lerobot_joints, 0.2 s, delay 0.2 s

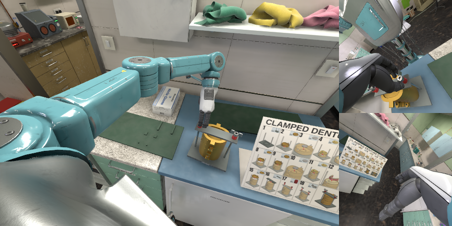R joints 68 107 -15 111 110 -99 15, 251 -468 548, 0 0 -100, 100 1 0, 96, tips 15 -12 123, 21 106 124, 4 106 125. L joints 81 25 -86 48 115 -104 -121, 482 215 201, 0 -1 -100, 83 56 0, 24, tips 16 -27 125, 23 -66 126, 6 -65 125. Torso joints 487. Base. Head 40 44. Camera 85 53 638, 55 46 -70, 64 -77 0
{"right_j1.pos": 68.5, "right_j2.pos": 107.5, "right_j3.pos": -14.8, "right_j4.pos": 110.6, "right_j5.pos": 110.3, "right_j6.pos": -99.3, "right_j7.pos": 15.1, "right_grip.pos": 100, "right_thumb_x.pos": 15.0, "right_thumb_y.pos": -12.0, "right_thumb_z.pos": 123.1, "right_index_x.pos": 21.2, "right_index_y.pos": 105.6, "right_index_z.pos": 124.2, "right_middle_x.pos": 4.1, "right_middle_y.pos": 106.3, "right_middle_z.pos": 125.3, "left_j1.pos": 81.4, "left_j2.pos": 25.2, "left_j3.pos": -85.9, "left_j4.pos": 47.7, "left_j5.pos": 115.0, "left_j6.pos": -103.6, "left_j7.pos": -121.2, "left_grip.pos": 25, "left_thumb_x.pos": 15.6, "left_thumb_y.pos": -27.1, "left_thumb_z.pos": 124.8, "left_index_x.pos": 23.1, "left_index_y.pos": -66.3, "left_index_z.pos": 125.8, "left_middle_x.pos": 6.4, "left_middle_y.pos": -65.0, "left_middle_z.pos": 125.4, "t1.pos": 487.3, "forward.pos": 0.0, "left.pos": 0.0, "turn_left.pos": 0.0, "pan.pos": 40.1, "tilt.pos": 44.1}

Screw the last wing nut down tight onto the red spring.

{"right_j1.pos": 68.4, "right_j2.pos": 107.4, "right_j3.pos": -14.7, "right_j4.pos": 110.6, "right_j5.pos": 110.4, "right_j6.pos": -99.3, "right_j7.pos": 15.2, "right_grip.pos": 100, "right_thumb_x.pos": 15.0, "right_thumb_y.pos": -12.0, "right_thumb_z.pos": 123.1, "right_index_x.pos": 21.2, "right_index_y.pos": 105.6, "right_index_z.pos": 124.3, "right_middle_x.pos": 4.0, "right_middle_y.pos": 106.3, "right_middle_z.pos": 125.3, "left_j1.pos": 82.6, "left_j2.pos": 18.3, "left_j3.pos": -88.4, "left_j4.pos": 41.4, "left_j5.pos": 108.5, "left_j6.pos": -112.2, "left_j7.pos": -139.7, "left_grip.pos": 9, "left_thumb_x.pos": 10.6, "left_thumb_y.pos": -30.2, "left_thumb_z.pos": 123.8, "left_index_x.pos": 23.2, "left_index_y.pos": -63.0, "left_index_z.pos": 125.0, "left_middle_x.pos": 6.4, "left_middle_y.pos": -65.2, "left_middle_z.pos": 125.5, "t1.pos": 487.3, "forward.pos": 0.1, "left.pos": 0.0, "turn_left.pos": 0.0, "pan.pos": 40.0, "tilt.pos": 44.1}
